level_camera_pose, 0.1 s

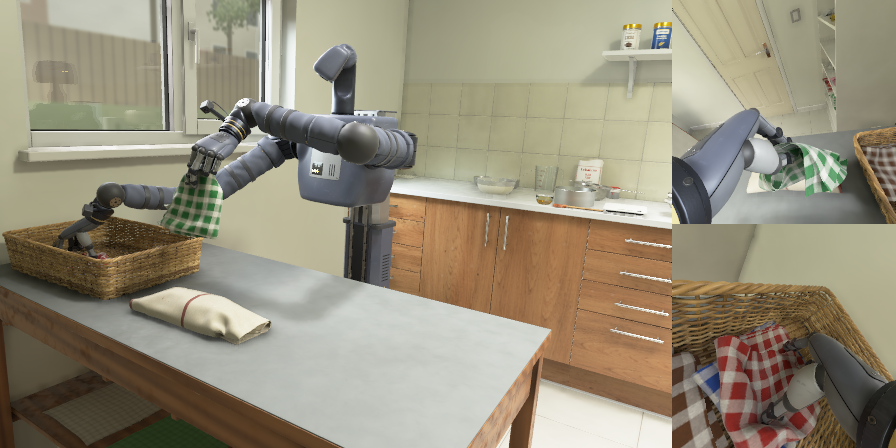R -721 434 1389, 1 100 0, -100 1 0, 96, tips 15 -12 123, 24 104 125, 6 109 125, -10 40 66, -21 40 59. L -326 161 1182, -36 93 -5, 25 15 96, 0, tips 14 -35 125, 25 -49 125, 6 -50 126, -10 -43 56, -22 -42 51. Base. Camera 463, 1 21 98, 100 -4 0
R320608597501600500400501500096t500500500i500500500m500500500r500500500l500500500 L418540545464593495525515596000t500500500i500500500m500500500r500500500l500500500 B500500500

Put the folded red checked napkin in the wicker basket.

R319609597501600500400501500096t500499500i500501500m500498500 Lt506457477i491520489m498520488
